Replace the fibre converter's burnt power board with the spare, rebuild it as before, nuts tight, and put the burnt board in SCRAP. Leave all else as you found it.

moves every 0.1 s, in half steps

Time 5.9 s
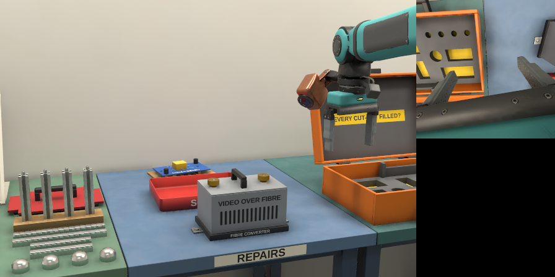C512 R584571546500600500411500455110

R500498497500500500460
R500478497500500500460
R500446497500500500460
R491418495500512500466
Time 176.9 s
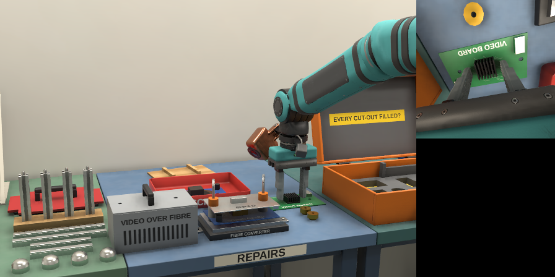C512 R554609563500600500404500471052

hold
hold
hold
R501498498500500500460
R501498498500500500460
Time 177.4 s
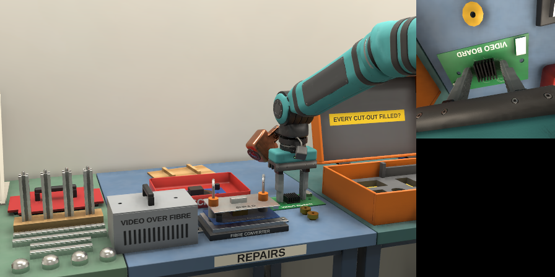C512 R554609563500600500404500471048

R501498498500500500460
R500498497502500501490
R500498497502500501490
R500498497500500500490
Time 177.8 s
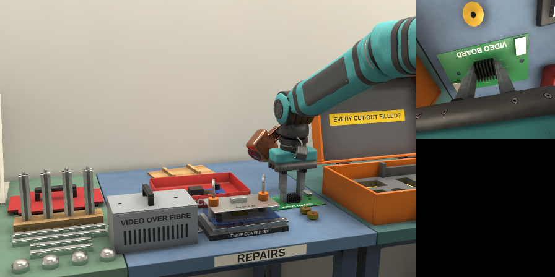C512 R554609563500600500404500471033

hold
hold
hold
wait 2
R500472500
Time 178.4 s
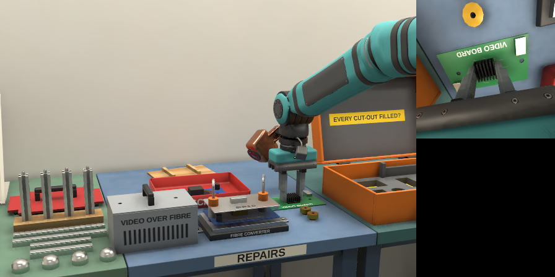C512 R554609563500600500404500471033

R500442500
R501406498
R499388494
R485386480
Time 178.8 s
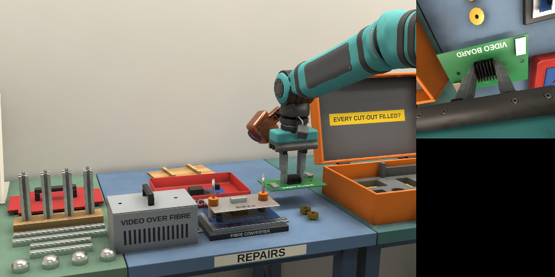C512 R554595562500600500404500471033

R467394462
R445416438
R432436423
R423454411
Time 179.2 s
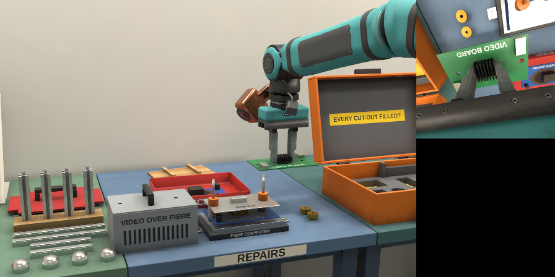C512 R544581552500600500404500471033

R420462408
R419464407
R419468407
R419476404499502502500
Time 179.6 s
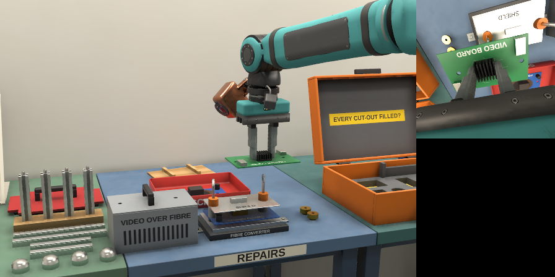C512 R530575537501600500404501471033

R420488408
R436512426
R458532450
R479534475
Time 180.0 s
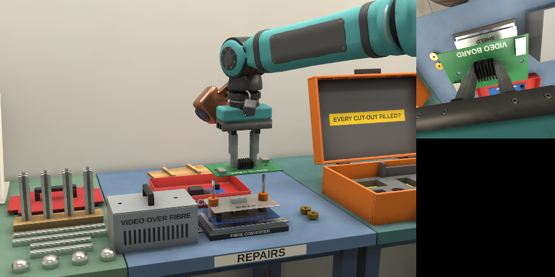C512 R520577525500600500404500472033

hold
hold
R501500498
hold
hold
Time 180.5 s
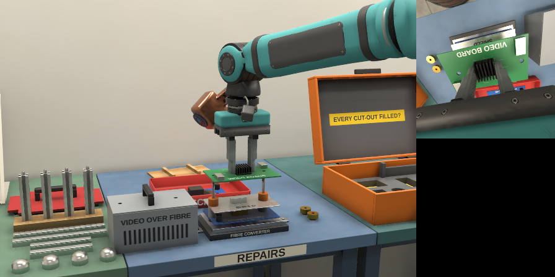C512 R519579524500600500404500472033

R501500498
R501502498
R501510498500498500500
R501514498
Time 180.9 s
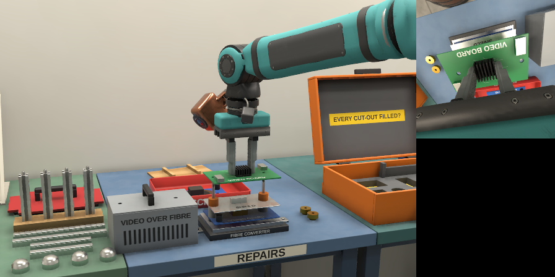C512 R519581524500600500404500471033

R501512498
hold
hold
hold
R501520498
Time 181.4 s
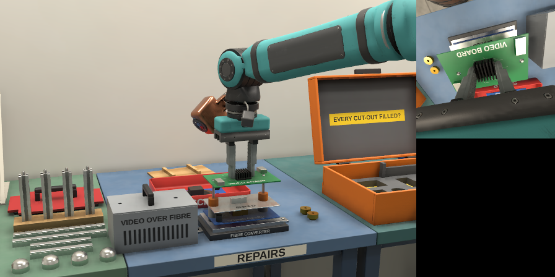C512 R519582524500600500404500471033

R501542498
R501554498
R501546498
R501526498
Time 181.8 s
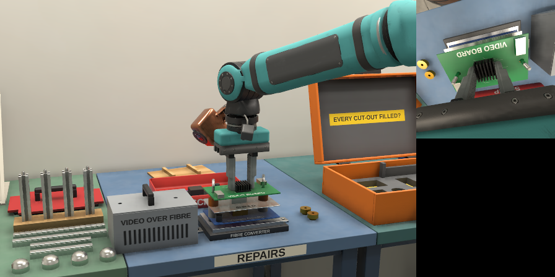C512 R519590525500600499404500471033

R503510497502500501519
hold
R501498498
hold
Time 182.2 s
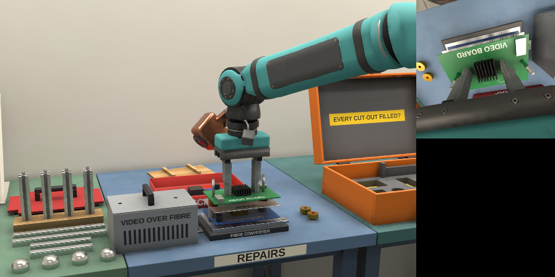C512 R519591524500600500404500471052

hold
hold
R501480498
R498460499
R482432493
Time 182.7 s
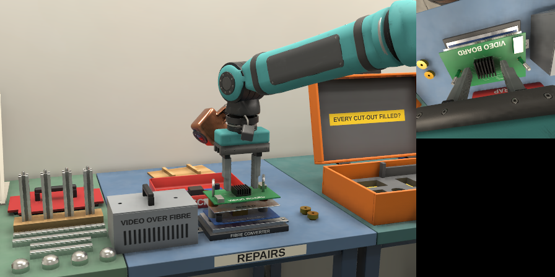C512 R519588524500600500404500471052

R462420484500500500490
R429428473
R404450465
R390474461
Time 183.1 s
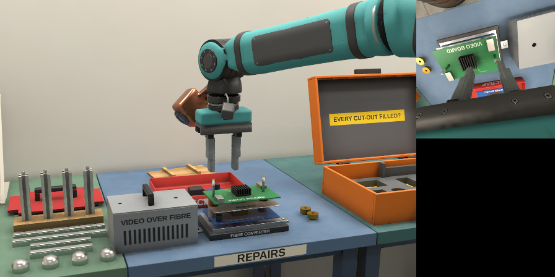C512 R507577520500600500404500471042

R384488458
R382494457
R382494457
R382496457
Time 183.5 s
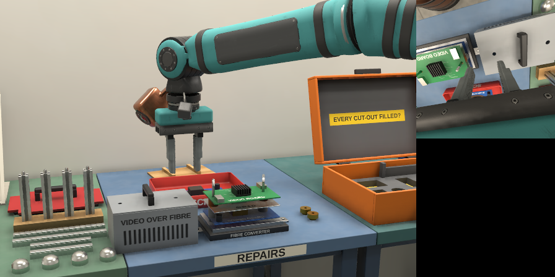C512 R486576513500600500404500471042

R388500459
R409514466
R437524476
R467522486
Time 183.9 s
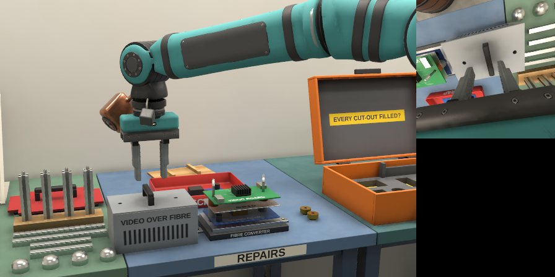C512 R471578508500600500404500471042

hold
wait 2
R503496500500500500500
hold
R500508500
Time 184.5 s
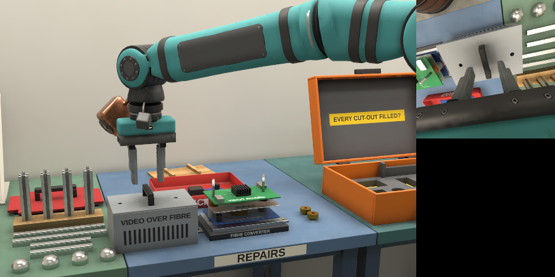C512 R470579507500600500404500471042

R501530498
R503544500
R503546500
R503532500
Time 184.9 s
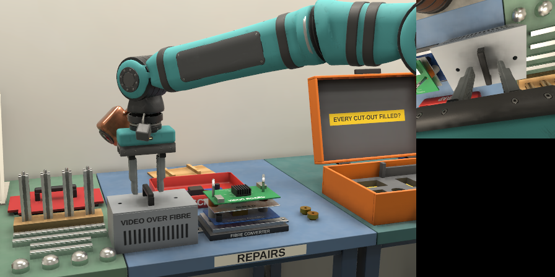C512 R470586507500600500404500471042

R503516500
hold
hold
hold
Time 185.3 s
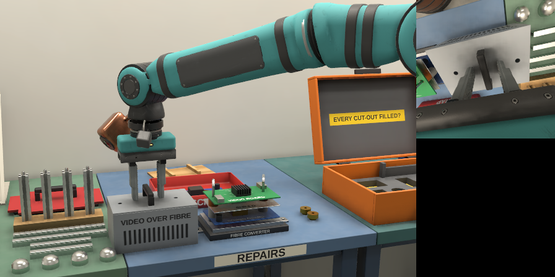C512 R470588508500600500404500471042

R501498498500500500460
R501498498500500500460
R501498498500500500466
hold
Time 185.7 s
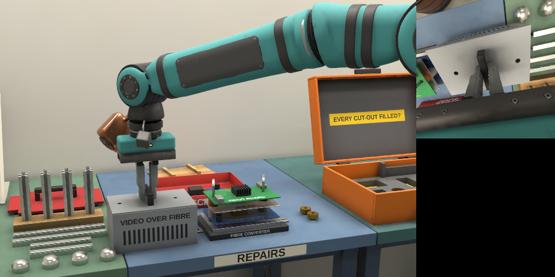C512 R470588507500600500404500471012

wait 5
R503496500
hold
R504496501
hold
hold
hold
hold
R501464498
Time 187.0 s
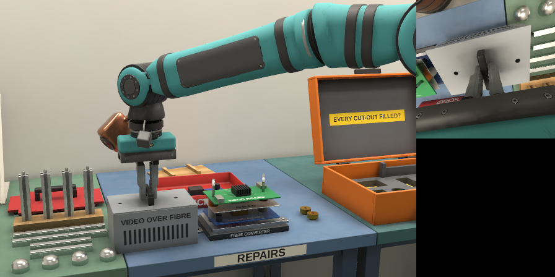C512 R470588508500600500404500471012

R501432498
R501392498
R506370499
R522364505
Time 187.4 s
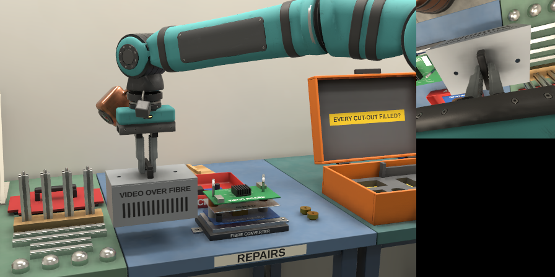C512 R470571508500600500404500471012

R544372513
R579402527
R607434537
R626464542
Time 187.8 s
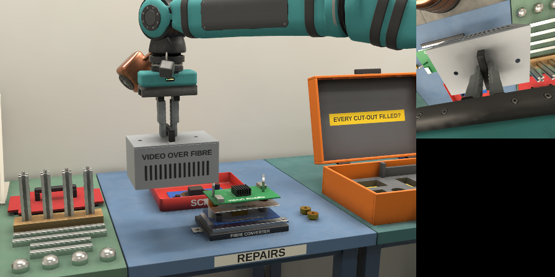C512 R484556512500600500404500471012

R635482544
R636490545
R635496544
R626512542
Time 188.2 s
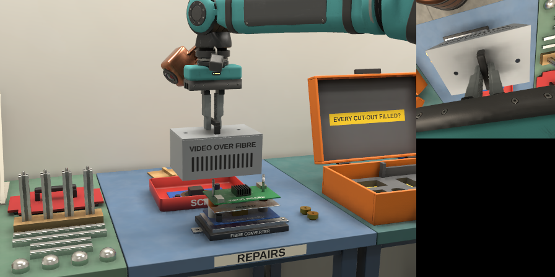C512 R504554519500600500404500471012

R610536537
R573574524
R537604512
R512614502
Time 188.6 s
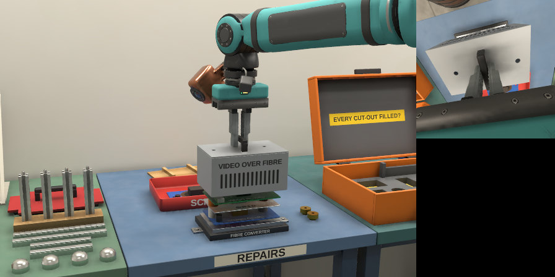C512 R518568524500600500404500471012

R501602498
R501562496
R503528497
hold
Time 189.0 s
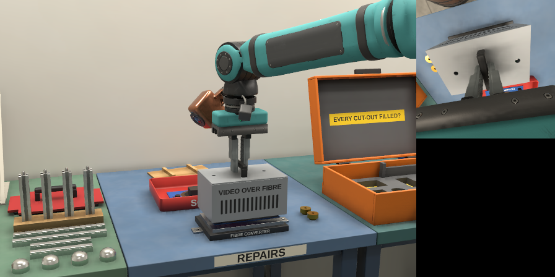C512 R518579524500600500404500471012

hold
hold
R498498499
R498502499
R498508499
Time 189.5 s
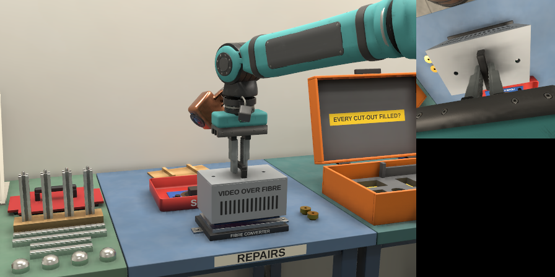C512 R518579524500600500404500471012

R501514498
hold
hold
hold
R501496498
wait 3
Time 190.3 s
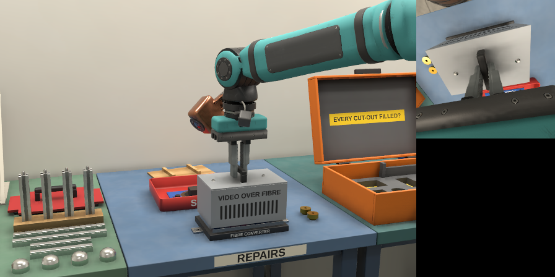C512 R518582524500600500404500471012

R501508498
R501518498
R501518498
R501510498500502500531
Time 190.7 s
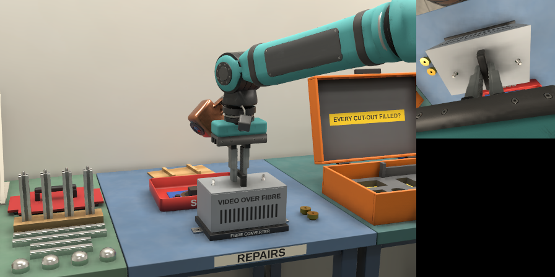C512 R518584524500600500404500471012

hold
hold
hold
hold
hold
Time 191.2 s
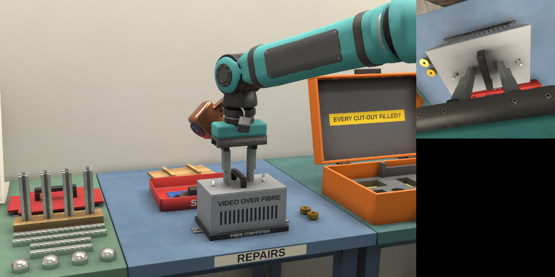C512 R518585524500600500404500472043

R501472498
R507448501
R535438514
R570450532
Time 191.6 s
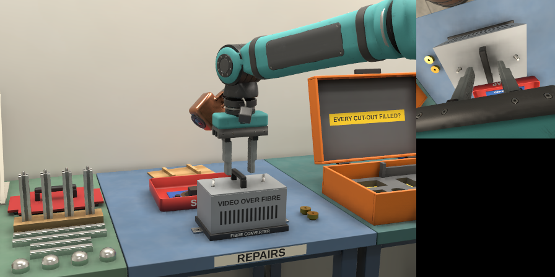C512 R519578525500600500404500472043

R599478546
R614502550
R620518553
R620526553
